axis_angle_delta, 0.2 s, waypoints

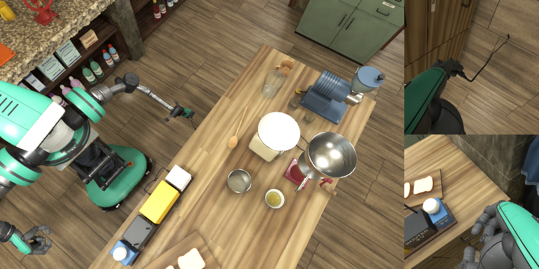R 421 -273 1191, 27 65 -71, 68 -66 -34, 10, tips 17 29 106, 17 65 108, 7 44 74, -10 40 66, -21 39 59. L 240 676 661, -63 59 -50, -69 -13 72, 96, tips 15 36 106, 22 -130 107, 3 -130 108, -13 -131 104, -31 -125 83. Base. Camera 860 108 2203, -23 29 -93, 78 62 1

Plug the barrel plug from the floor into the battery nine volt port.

right position: 0.0 0.0 0.0; rotation: -0.02 0.59 0.80 0.2
left position: 0.0 0.0 0.0; thumb: 0.1 0.1 0.0; index: -2.2 0.6 -0.1; middle: 2.3 0.1 -0.2; ring: 0.0 0.0 0.0; little: 0.0 0.0 0.1
base: 0.0 0.0 0.0
